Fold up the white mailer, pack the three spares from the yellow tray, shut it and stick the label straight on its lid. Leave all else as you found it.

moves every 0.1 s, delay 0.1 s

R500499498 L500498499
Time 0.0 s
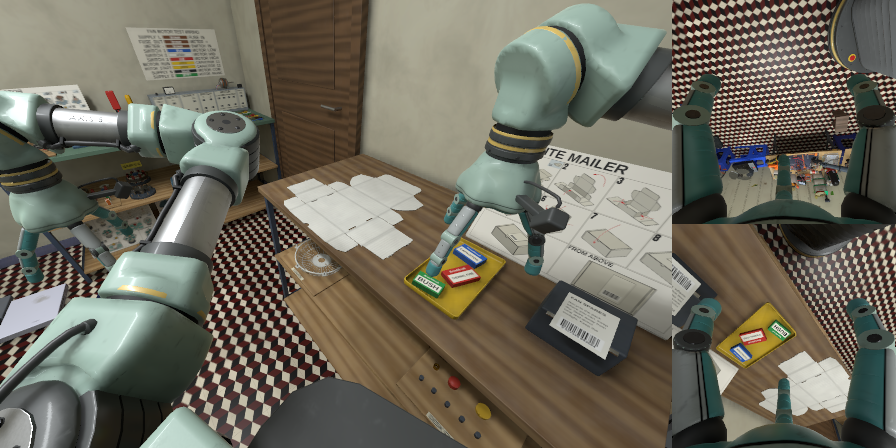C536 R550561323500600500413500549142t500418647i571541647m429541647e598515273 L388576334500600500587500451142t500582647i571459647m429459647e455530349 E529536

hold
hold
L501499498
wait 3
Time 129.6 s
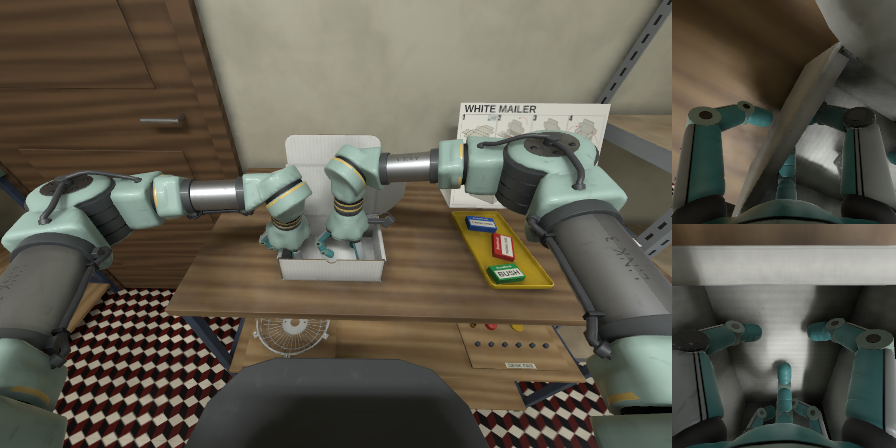C541 R504614354500600500448500415056t500465637i532518637m469519637e566539325 L469612357489595529555481581033t500525633i525485634m481494632e409552322 E501542

L501498500i506497503m489490501
Lt500502500i499501496m498496501
Li498502495m501498501
Rt500497502i504501504
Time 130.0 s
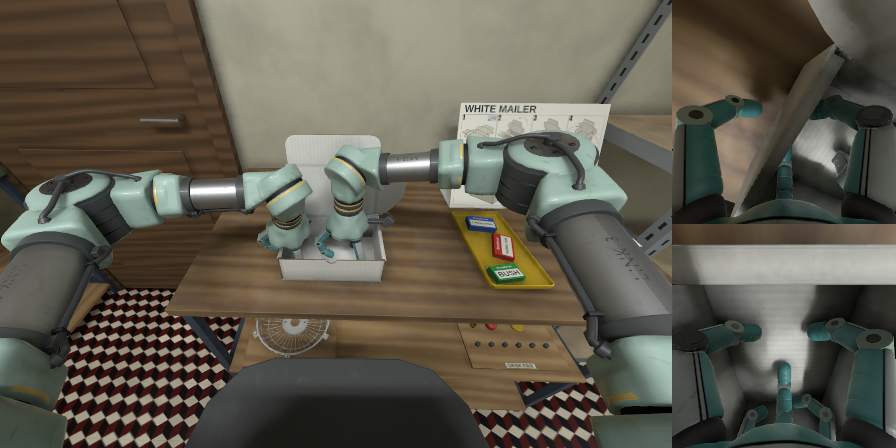C541 R504614354500600500448500415056t500465637i532518637m468519637e566539325 L469612357489595529555481582050t500533634i529484634m471484634e409552322 E501542

Rm501499501
L501494500
L501485500
R503509499 L501472500
R504497500 L501461500
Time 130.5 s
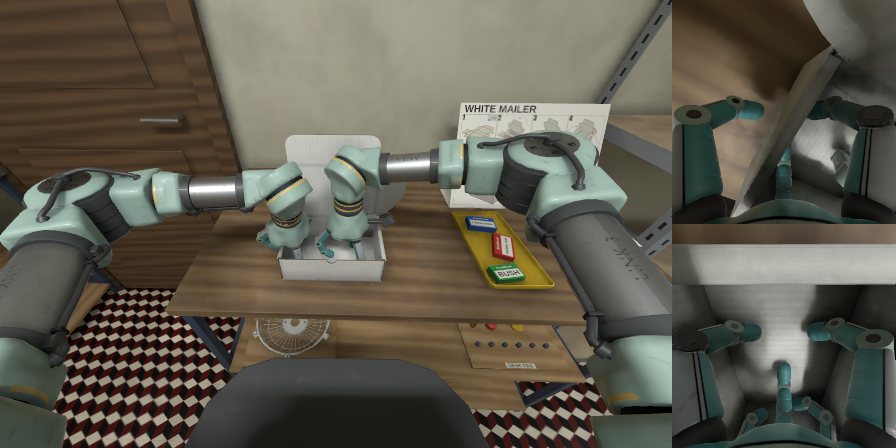C541 R504614354500600500448500415056t500464637i531518637m468518637e566539325 L470609357489595529555481581050t500533634i529484634m472483634e409549322 E501542

R504480500 L501452500
R503459500m502499501 L500448499
R501440499t500501500i501500500m500500499 L498447496500497499500e500470496
R501432497t500502499i497499497 L494448492499493497500e496475494
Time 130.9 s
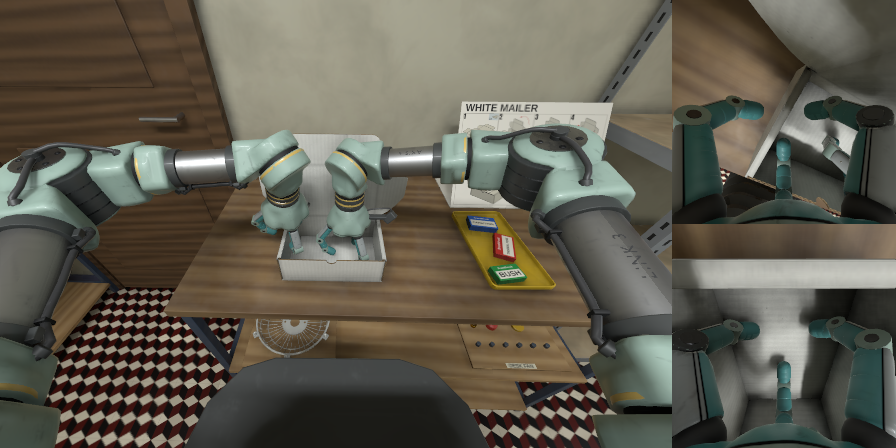C542 R505606353500600500448500415059t500462639i535519641m470518638e567532322 L469594356489595529555481582050t500533634i529484634m472483634e408538319 E501542

R507435494502500501500 L489456489499487494500
R519442489505500502500t500501499 L485468488499482492500
R533451483508500503500i499500499 L483478486498479491500
R545459477510499504500 L482483485498478491500
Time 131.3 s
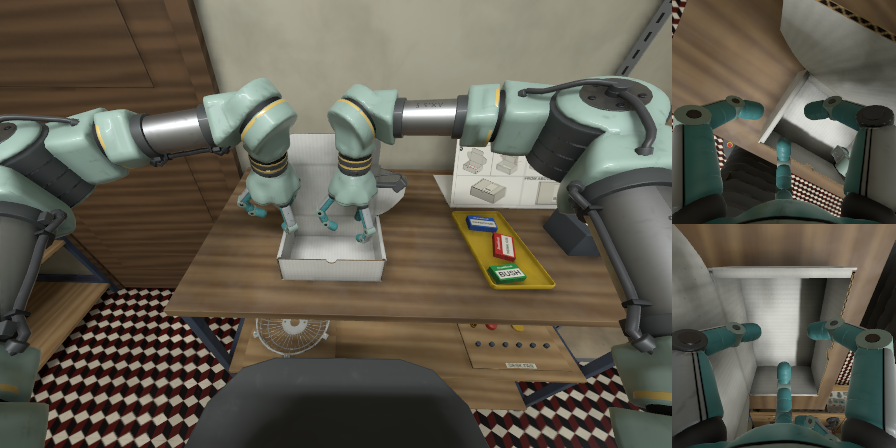C542 R508585352499600503448502415056t500464637i532518638m469518637e574520317 L466580354492596527541479589050t500533634i529484634m472483634e404533317 E501542

R552466473512499504500 L482484484498478490500
R554469471513499505500 L482485484498477490500
R545475476511500504500 L481485484498477490500
R528484484 L481486485498477490500
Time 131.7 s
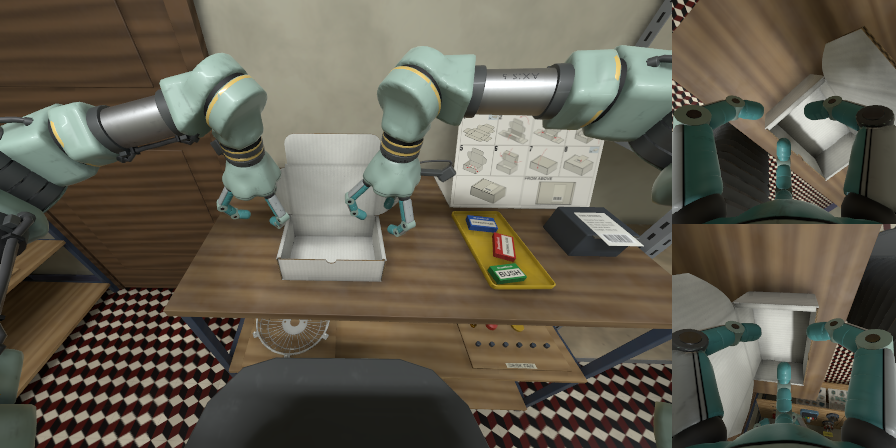C542 R524574344493598517448511415056t500464637i531518637m469518637e595515306 L460575349496597523514478596050t500533634i529484634m472483634e396534313 E501542

L480486485498478490500
L480487485498478490500
L480486485498478490500
L480485484498477490500
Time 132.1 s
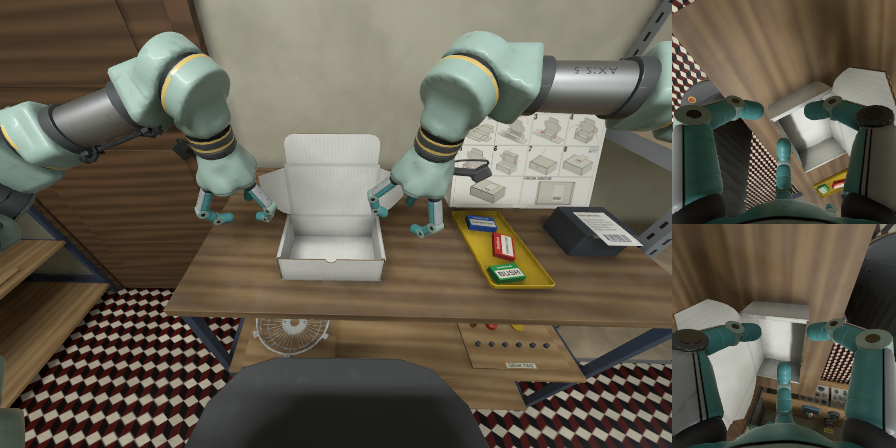C542 R529571342492597521448514416056t500464637i531518637m469518637e599514303 L453571344502598521486480597050t500533634i529484634m472483634e389536308 E501542

L481485483499477490500
L481485483499477490500
L484488487499481492500
L490492492
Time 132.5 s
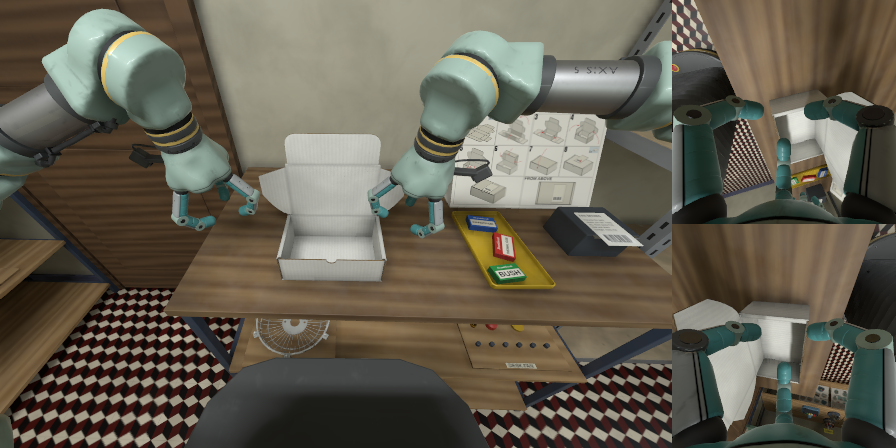C542 R529571342492598521448514416056t500464637i531518637m469518637e599514304 L447566339508597521459484590050t500533634i529484634m472483634e382538303 E501542

L496496496499495498500
hold
hold
hold
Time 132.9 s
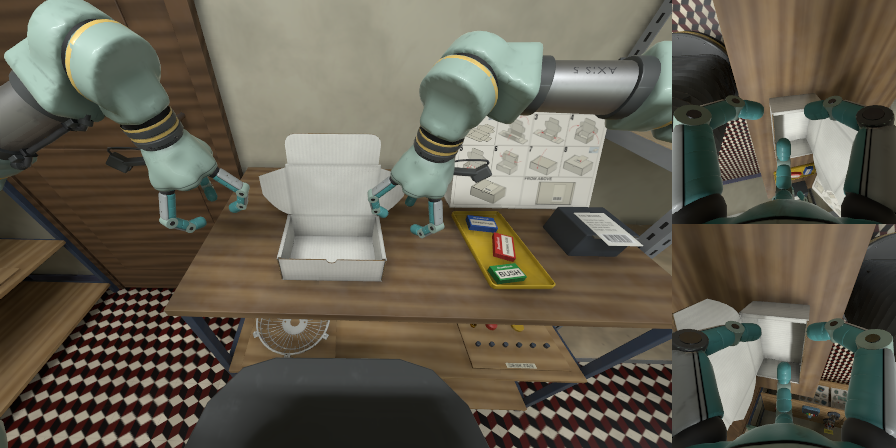C542 R529572342492598521448514416056t500464637i531518637m469518637e599514304 L445565338510597520453486587050t500533634i529484634m472483634e381538302 E501542

hold
hold
L501498498
R501498498
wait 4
R500499499t500494504i505503504m495503504
Rt500479510i518510510m482510510
Rt500465510i531518510m469518510
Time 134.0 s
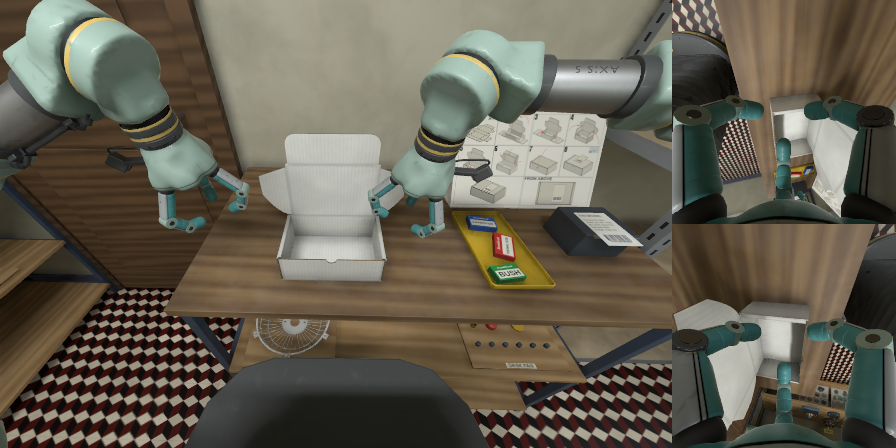C542 R529571342492598521448514416058t500463638i532519638m468518638e599514303 L445565338510597520453486587050t500533634i529484634m472483634e381538302 E501542

Rt500464504i530517505m470517505
Ri523513499m477513500
Rt500488498
Ri505503499
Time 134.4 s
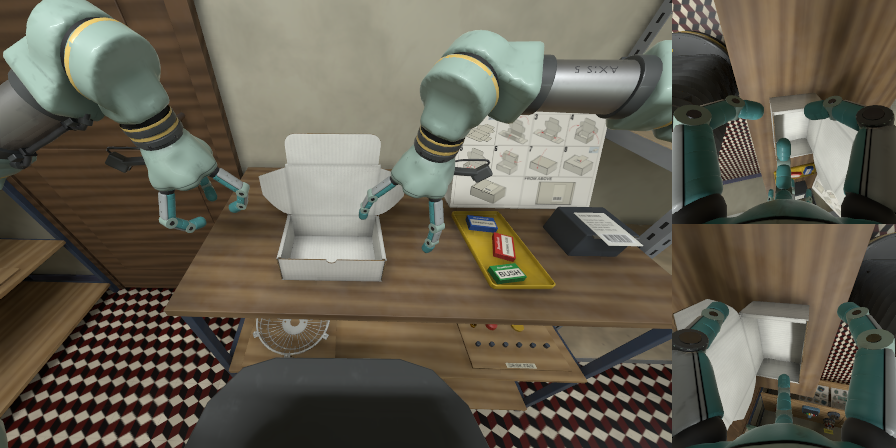C542 R529571342492598521448514416137t500423647i566538648m434538648e599514303 L445565338510597520453486587050t500533634i529484634m472483634e381538302 E501542

hold
hold
R513493506499492498500t500506501i496498500m504498500
R527489514498485496500t500514500i489494500m510494500
